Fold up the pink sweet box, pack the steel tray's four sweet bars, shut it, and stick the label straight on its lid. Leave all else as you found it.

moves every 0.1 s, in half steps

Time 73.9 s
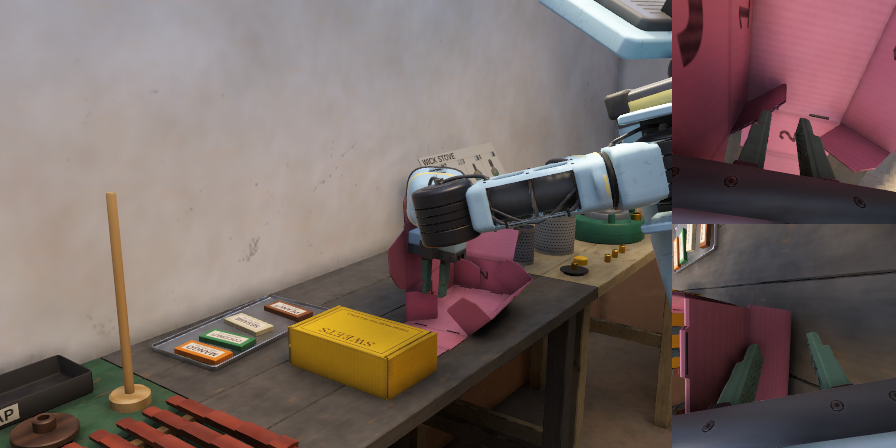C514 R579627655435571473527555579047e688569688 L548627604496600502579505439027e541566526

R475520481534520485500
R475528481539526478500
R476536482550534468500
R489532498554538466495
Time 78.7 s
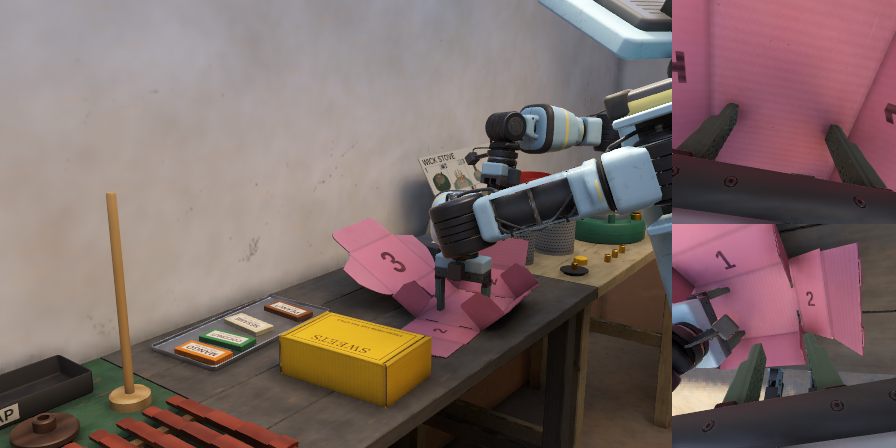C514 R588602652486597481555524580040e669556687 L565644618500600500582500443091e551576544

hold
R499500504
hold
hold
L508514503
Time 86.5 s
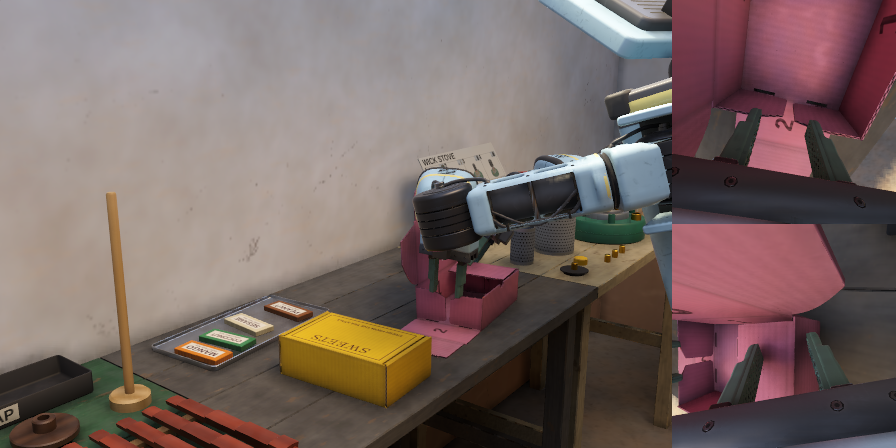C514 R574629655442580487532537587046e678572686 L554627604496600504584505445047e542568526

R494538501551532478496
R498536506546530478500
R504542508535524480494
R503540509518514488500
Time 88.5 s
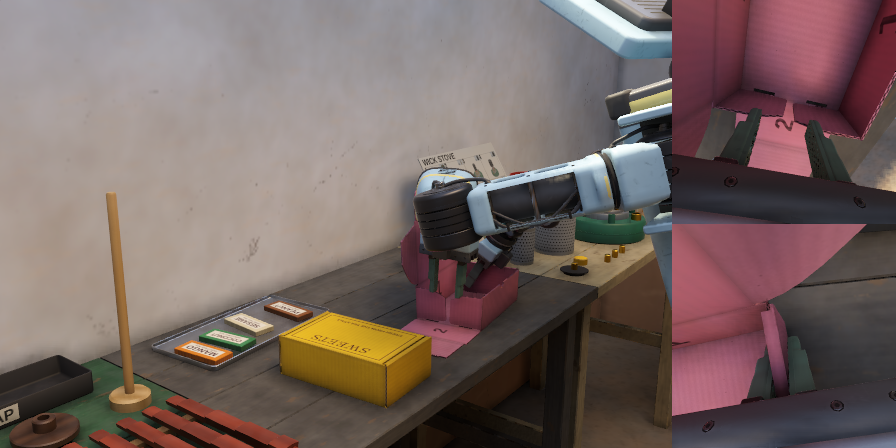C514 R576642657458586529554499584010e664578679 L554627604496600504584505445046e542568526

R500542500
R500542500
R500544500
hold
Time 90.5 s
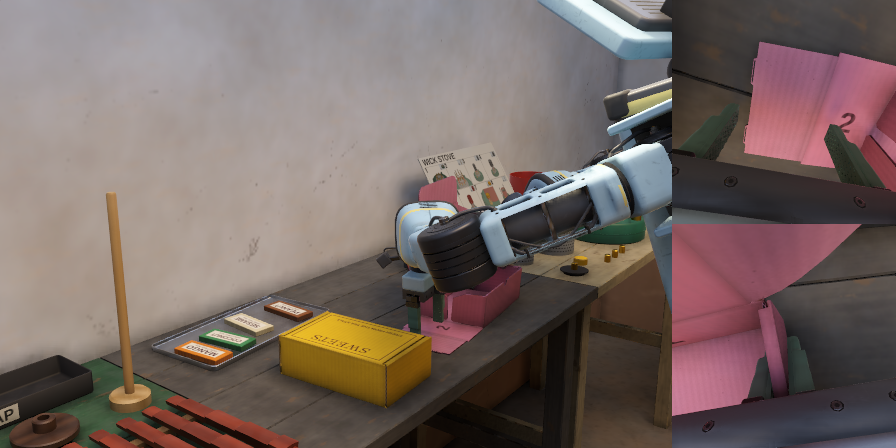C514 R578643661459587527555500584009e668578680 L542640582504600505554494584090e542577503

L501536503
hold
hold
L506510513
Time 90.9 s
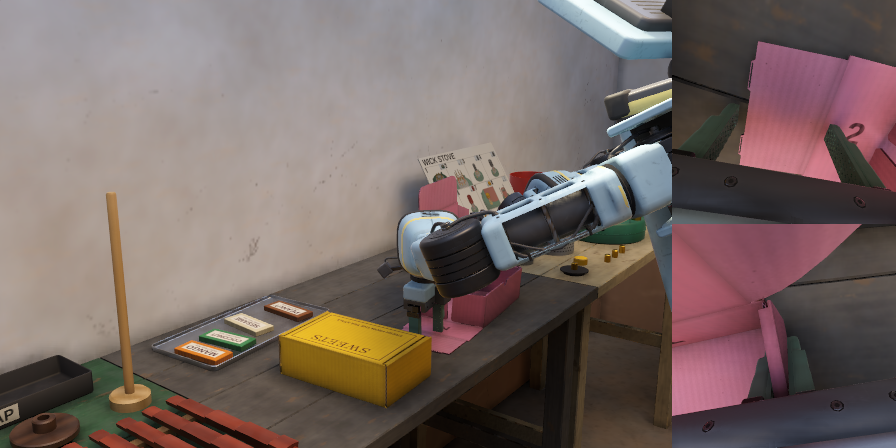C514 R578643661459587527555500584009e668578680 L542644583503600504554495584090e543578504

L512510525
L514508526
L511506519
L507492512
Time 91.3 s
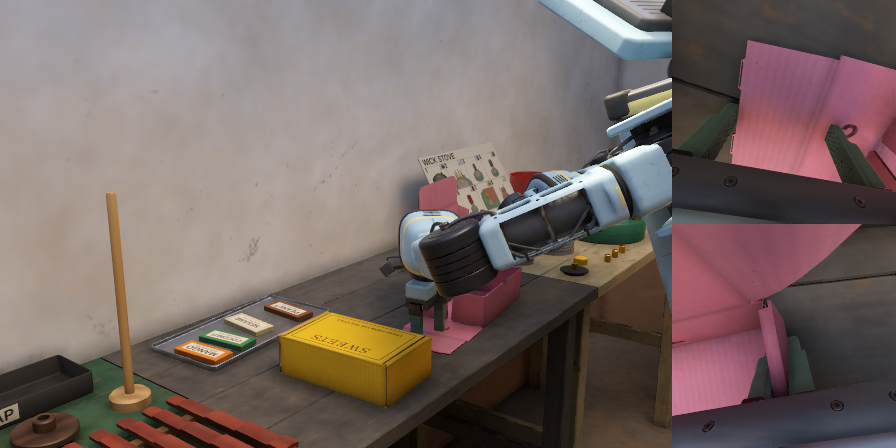C514 R578643661459587527555500584009e668578680 L543644585501600503553497585091e543579507

L504480508
L497492498
L491514489
L498520499
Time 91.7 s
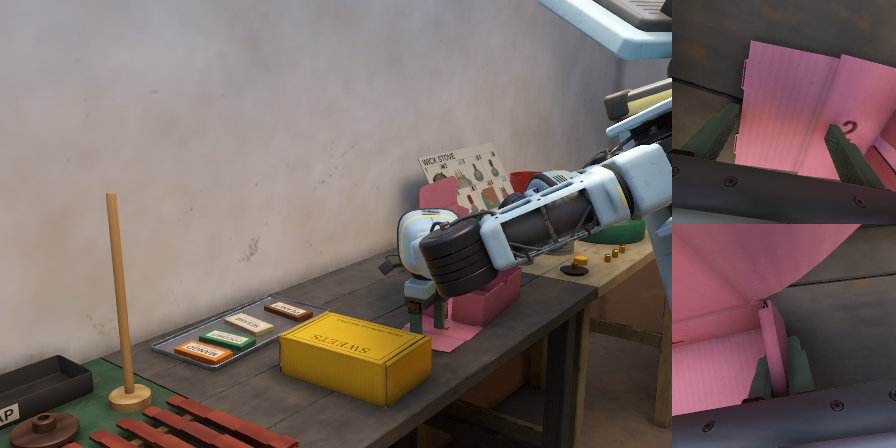C514 R579643661459587527555500584009e668578680 L542643584503600505554494584090e543579505

L511508517
L513496521
L509482516
L507460514
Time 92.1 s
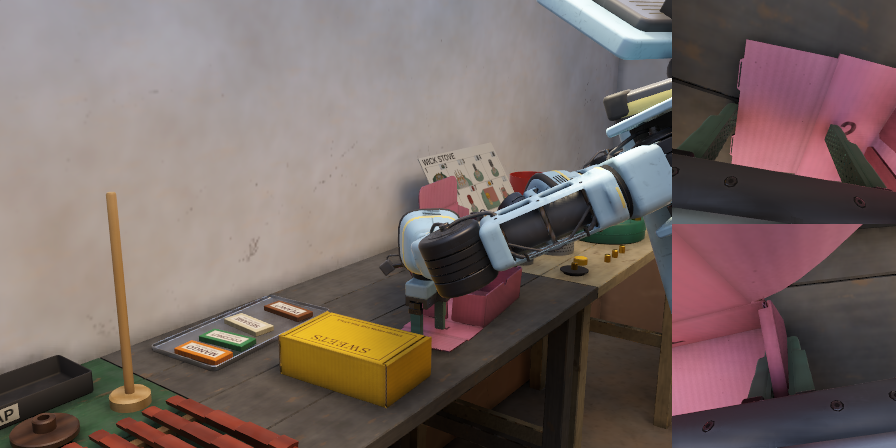C514 R579643661459587528555499584009e668578681 L543642585503600504554495584091e543579506

L511444517505502496497
L515430524e490470508
L519424529508500496477e488468514
L521422533509500494500
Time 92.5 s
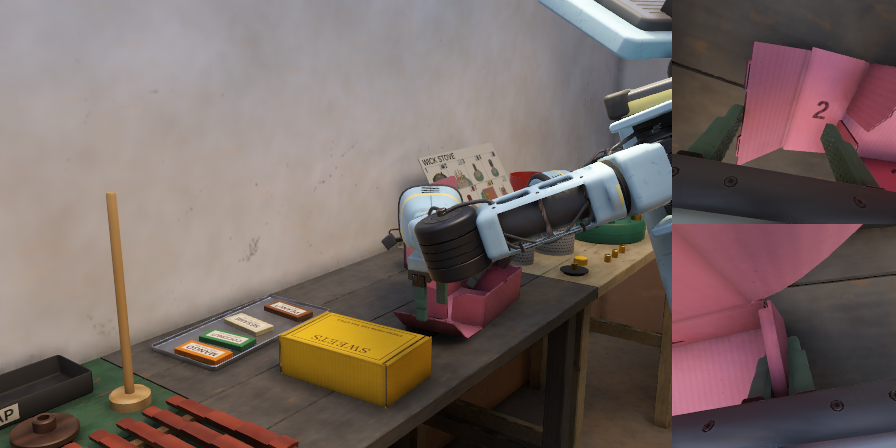C514 R579643661459587528555499584009e668578680 L545628589504600507554492584074e541573508

L523428534513502492472
L527432547518502488500
L534444557522500486478
L542462567523500484500
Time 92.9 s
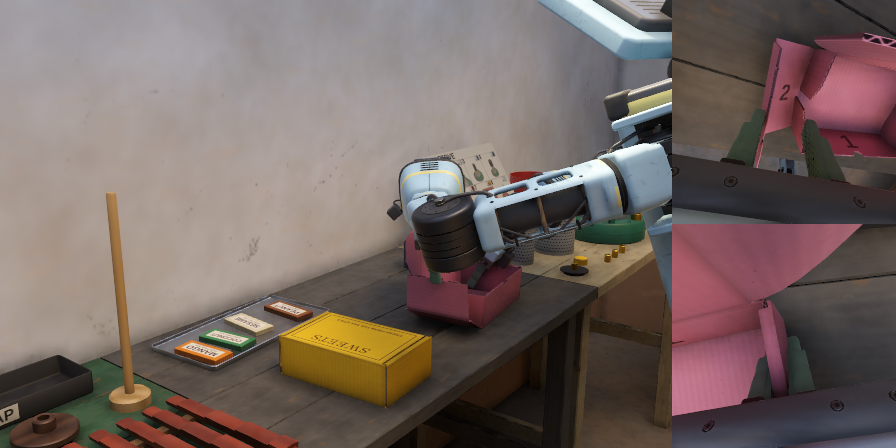C514 R579643661459587528555499584009e668578681 L551614598512598519553478582032e540570511

L546482572523500484492
L546504572521500487500
L544516568517500489500e514522536
L536520558509500494500e513516538
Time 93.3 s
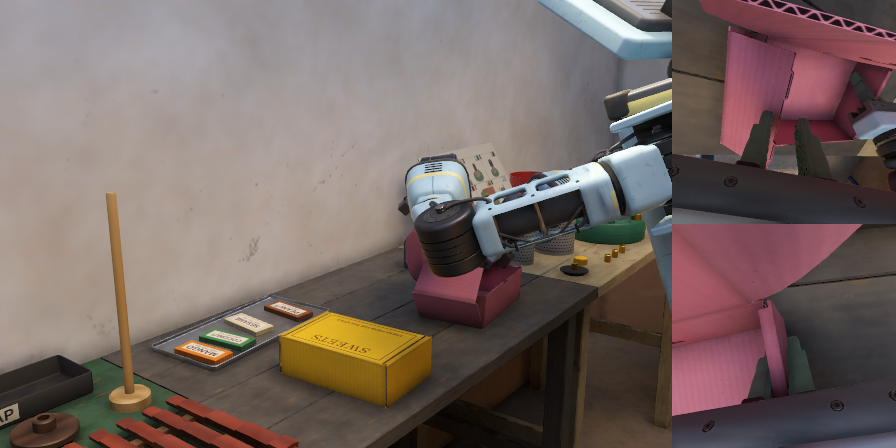C514 R579643661459587528555499584009e668578680 L561613613521592533550461577024e542575519

L522514539504500498488e509508533
L496492499496500502500
L467468459491500506488
L442468425487500508500
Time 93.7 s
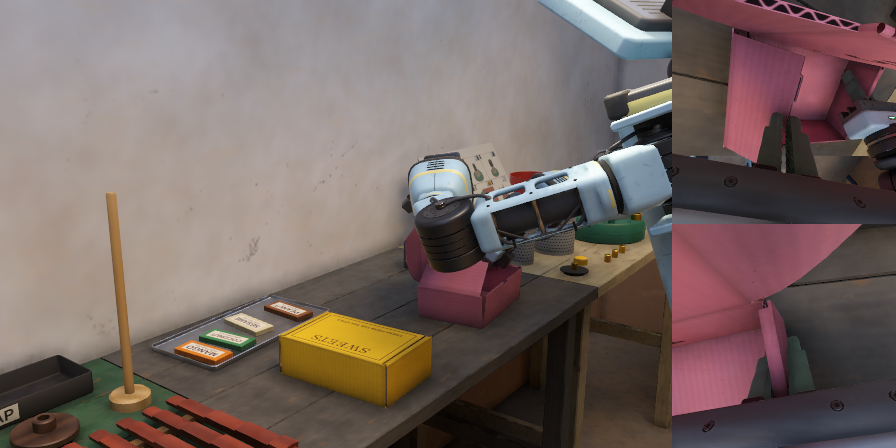C514 R579643661459587528555500584009e668578680 L561611614520593531550463578000e542573521

L428482403486500510500
L421496394487500508500
L424508394e494482402
L434532405515500488500e510502374
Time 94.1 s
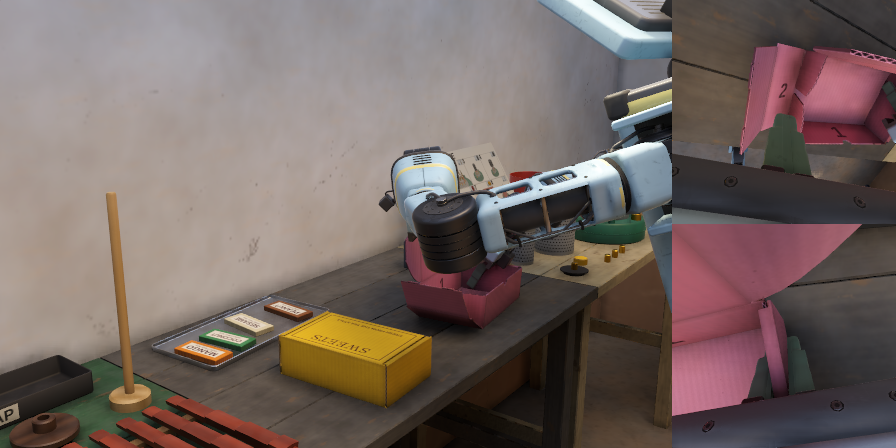C514 R579643661459587528555500584009e668578681 L545609592515596524552472581000e539568502

L447554424539500473500
L473582465549500466500
L497592505547500469500
L504564515528498483500
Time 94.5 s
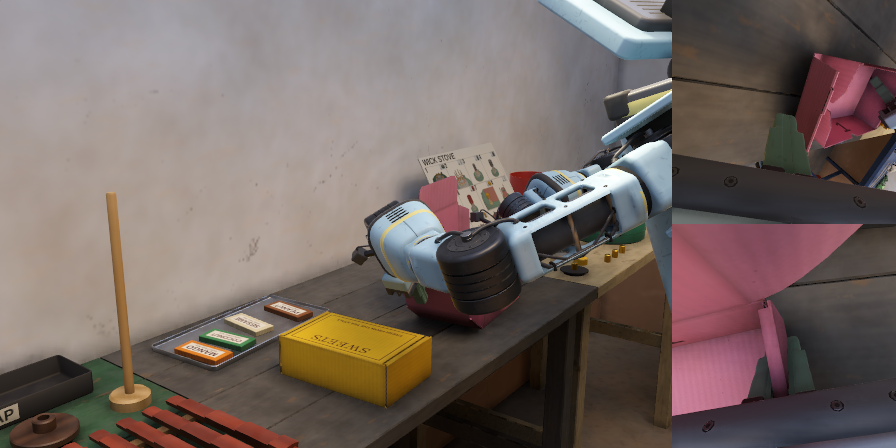C514 R579643661459587528555499584009e668578681 L539625583535578552542438566000e547578482

L502524508511498495500
hold
hold
hold
hold
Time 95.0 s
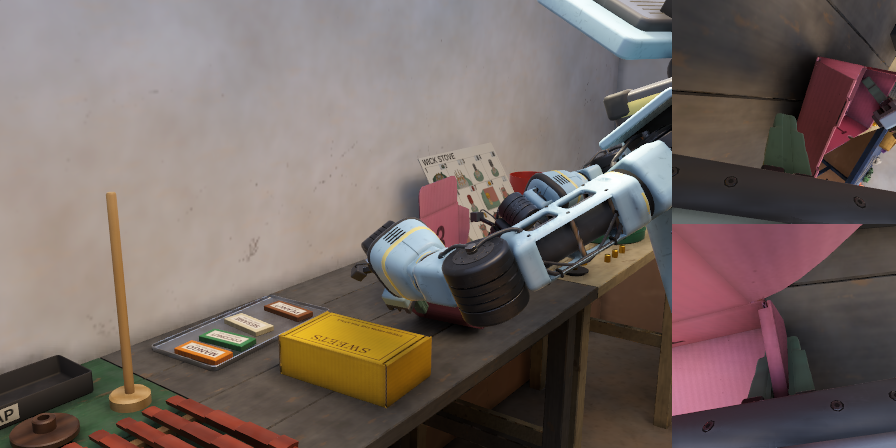C514 R579643661459587528555499584009e668578681 L539627584536575556540434563000e548580481

L502500501
hold
hold
hold
L523506544507502504524
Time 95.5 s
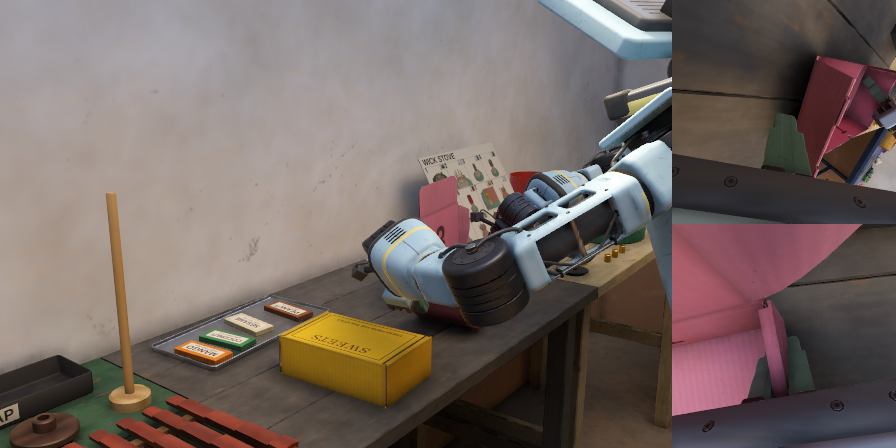C514 R579643661459587528555499584009e668578681 L540627584536575556540434563000e548580481

L543508587515502510540
L537498585519500518540
L515482560521500526540
L505484554524502528526e499504512
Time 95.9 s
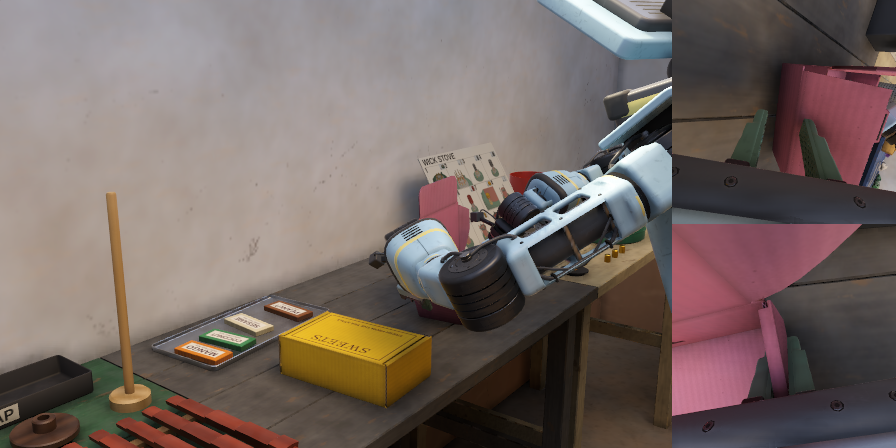C514 R579643661459587528555500584009e668578681 L546626599526571565550432554042e548584488

L504492558525502527510
L509500562514498529500
L515506560499492533495
L515514549482482538500e496506567
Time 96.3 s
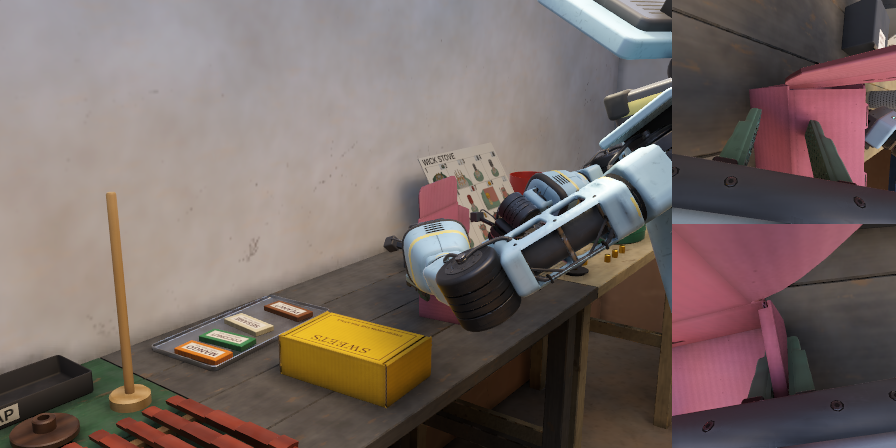C514 R579643661459587528555499583009e668578680 L548626612510569572564440548047e548587495

L513522538466474540500e498508585
L509532526456468540500e505512604
L504538512452464540495e513512614
L500538500455468535500e519508604
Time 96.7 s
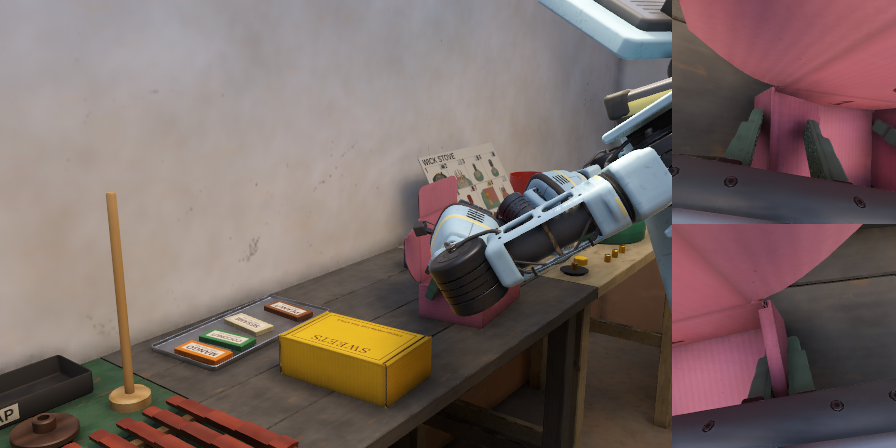C514 R579643661459587528555499583009e668578680 L551631617474584548563478574042e549588516

L501542496462474525494e523508585
L497544493477484513500
L498544496491494503489
L496534492
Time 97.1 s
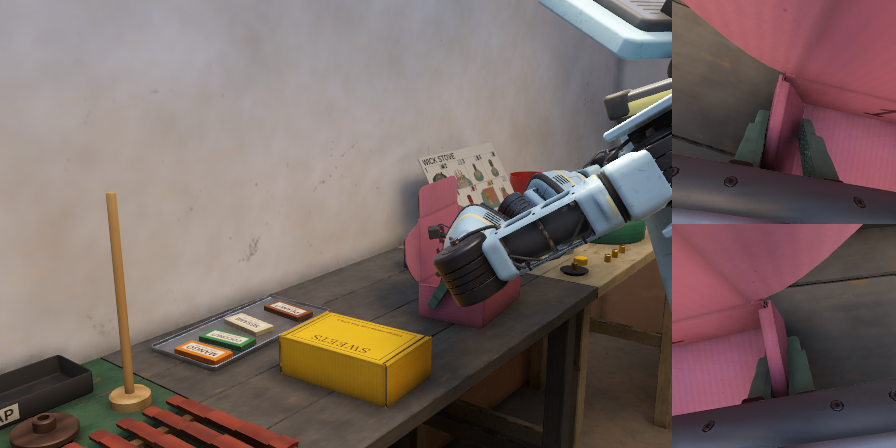C514 R579643661459587528555499583009e668578680 L550637616457586527554500584028e552590527

L499522494499502497485
L495516489
L493514486497500498490
L493508486494500498490
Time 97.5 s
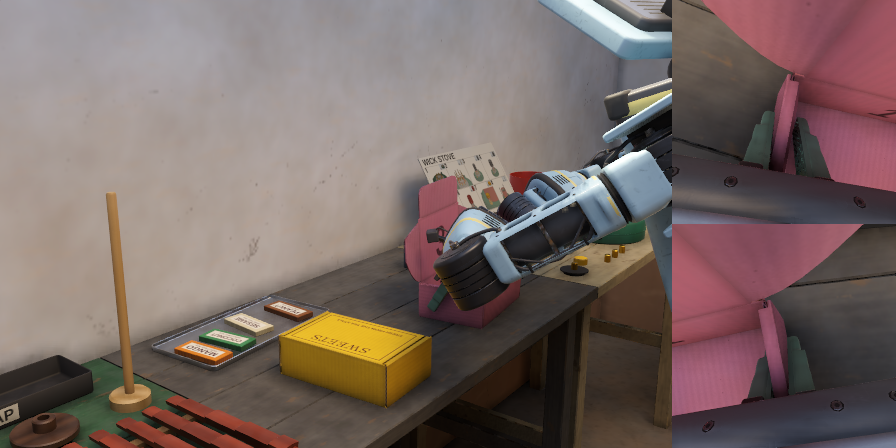C514 R579643661459587528555499583009e668578680 L549638615458586530554497584019e551591524

L495504489493500500490
L496504492493500500491
L498504496494500501494
hold
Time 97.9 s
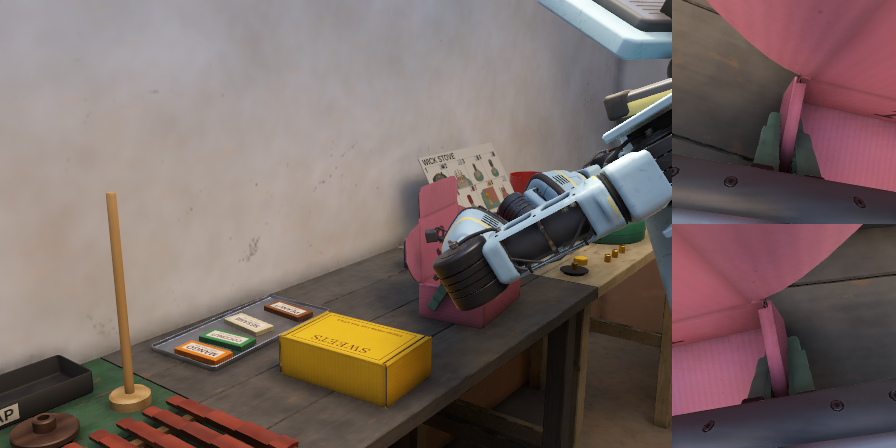C514 R579643661459587528555499584009e668578681 L549638614458586528554500584009e551590524

hold
hold
L500504500499500497497
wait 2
L500516500
L502528501
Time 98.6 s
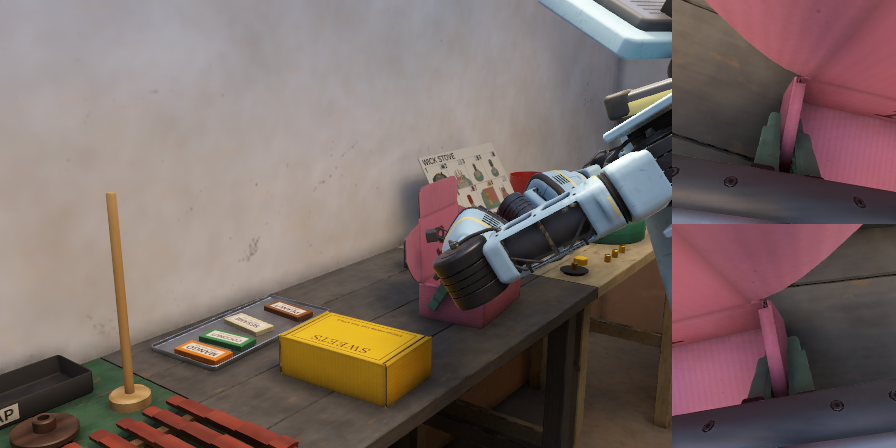C514 R579643661459587528555499584009e668578681 L549638614457586528554500584009e551590524

L502536501
L502544501498502499507
L502550501
L502552501
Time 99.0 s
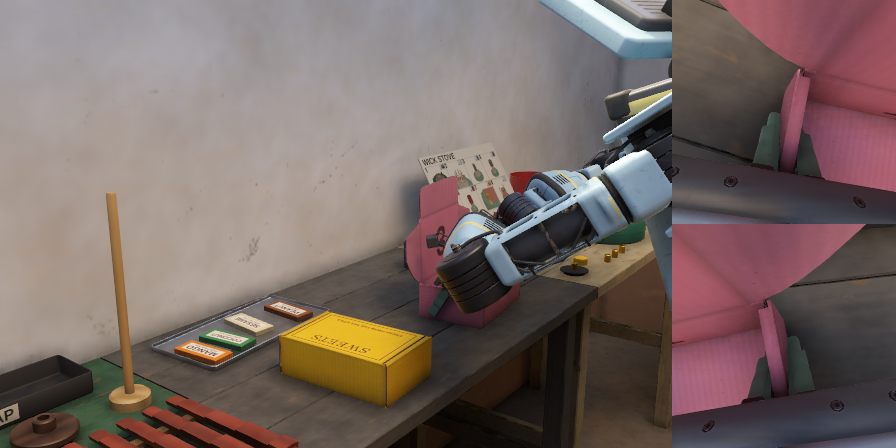C514 R579643661459587528555499584009e668578680 L549641614458586527554500584010e552592524

L499538502501500498507
L499540502
Le505508496
hold
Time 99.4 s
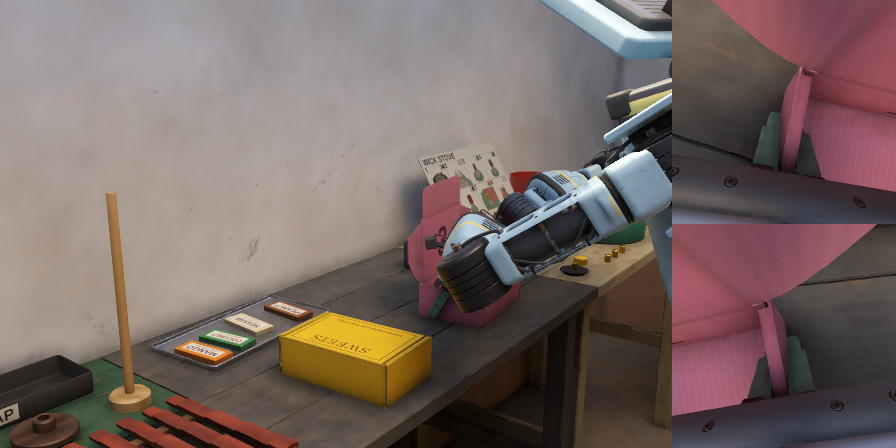C514 R579643661459587528555499584009e668578680 L549642613459587526554500584010e552591525

hold
hold
R500520500 L498524503
R497526501 L498512503
R499534502e501508496 L498510503
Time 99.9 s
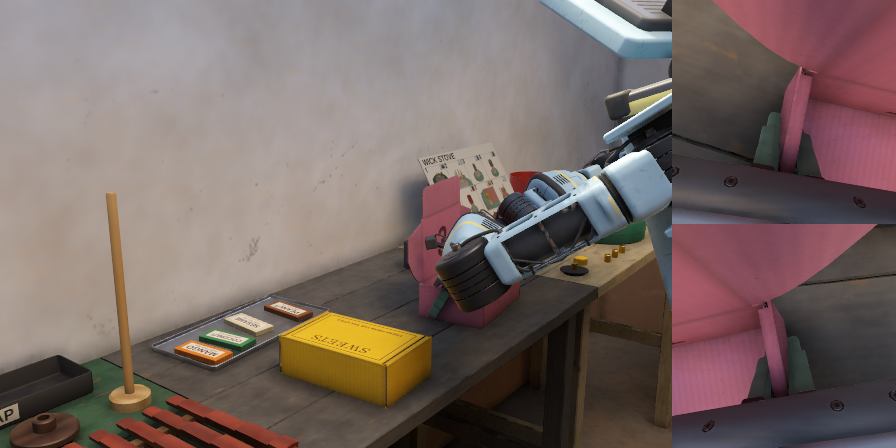C514 R579643661459587528555499584009e668578680 L549642613459587526554500584009e552591525

R499540502
hold
hold
R499520502501498503495 L498502503502502504490
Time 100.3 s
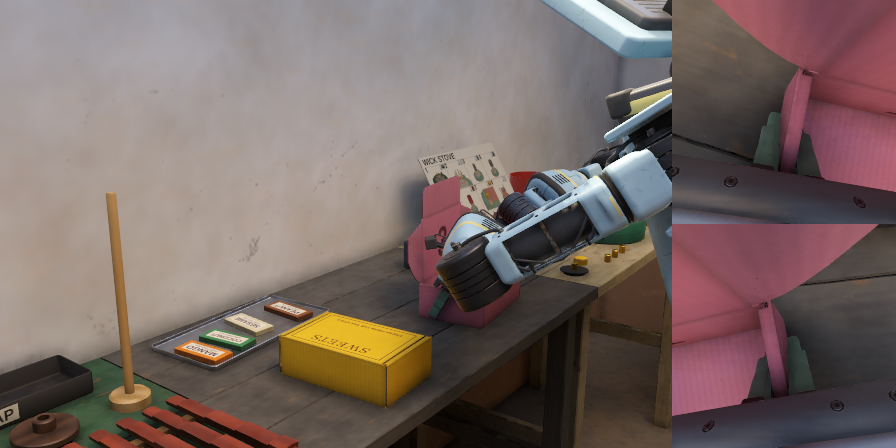C514 R579643661459587528555499584009e667577680 L549642613459587526554500584009e552591525

R493502503 L492494504
R465498505 L464494510
R431498509 L431494514
R410500509498498499500 L409500514
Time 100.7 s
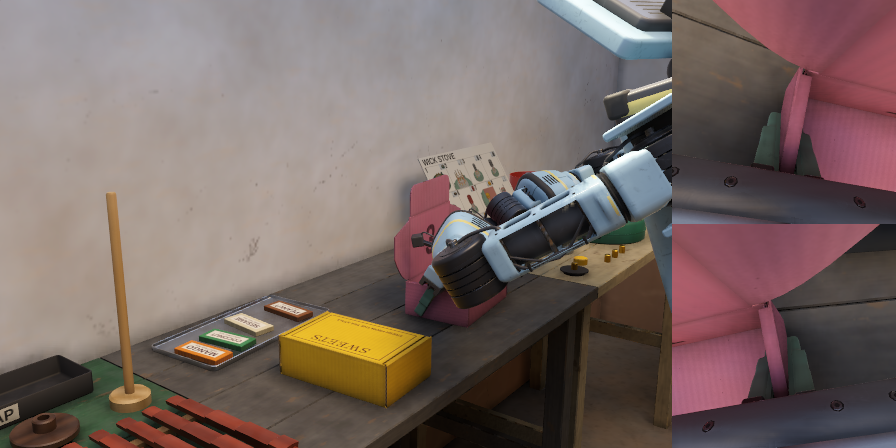C514 R569642663458586528555500583009e663577679 L539641615458587527555500584009e551590524

R397502510e419492460 L399500514e486474503
R402502509 L405500513e487476508
R421502507498498499517 L423500511502500501517e493484510
R455502503 L457502507
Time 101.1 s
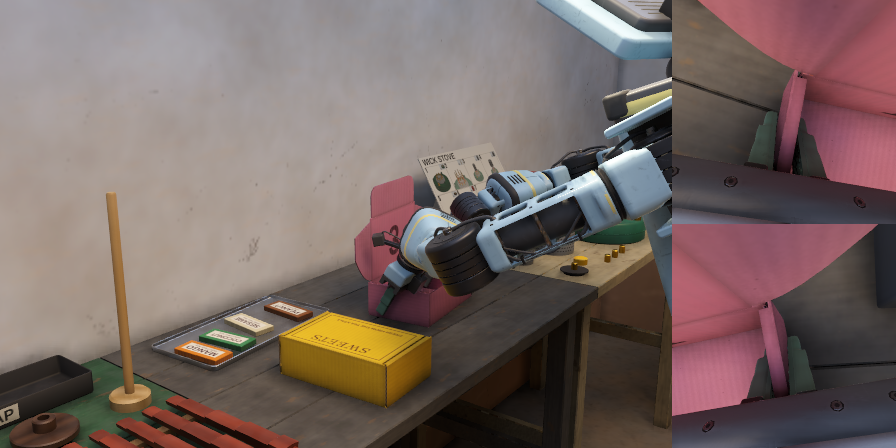C514 R550642665458586528555500584017e647576669 L521640618458587527555500584023e548585526

R484500502500498500500 L484502502502498501500
hold
R503498499500500500504 L503498499500500500504
R505472496 L508472496
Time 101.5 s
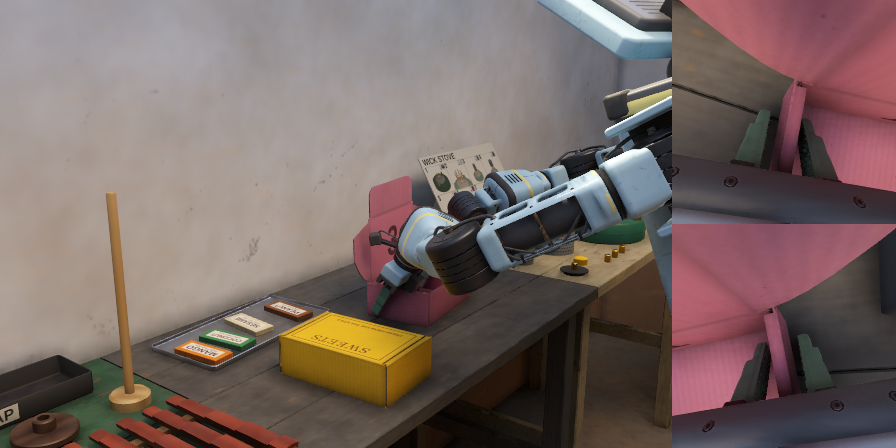C514 R550641665458587528555499584030e645576668 L520639618458587527555500584030e548585526

R513438492498500499500 L514440490498500499500
R528412487492500487500 L522418481493498488500
R541402489485494473500e505440525 L526410469486500478528e477452494
R550412507483468464500e512436529 L507420450482500473500
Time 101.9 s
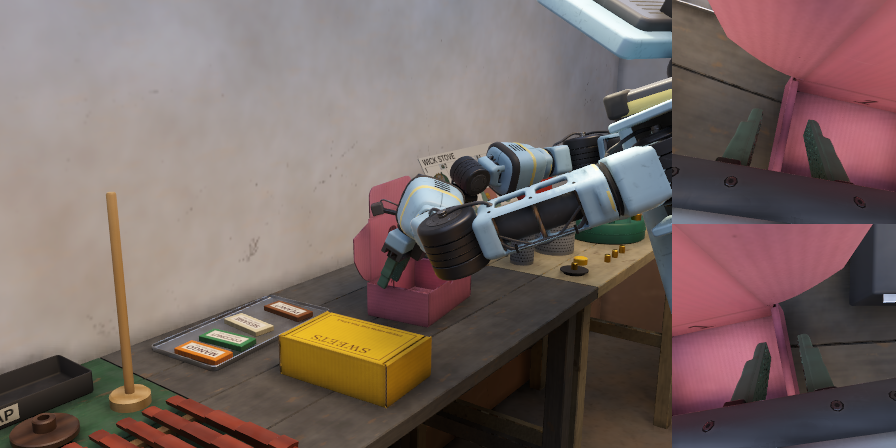C514 R556622663468593520551499586030e647567673 L525621613467592522555500584051e545578524

R559432527483440460503e519442529 L480440429482500473500
R566448542485426458500e519448525 L462462419482500473500
R567450547483422460500e512454515 L451470414484500477500
R579460548487416472500e535470523 L446476411484500477500
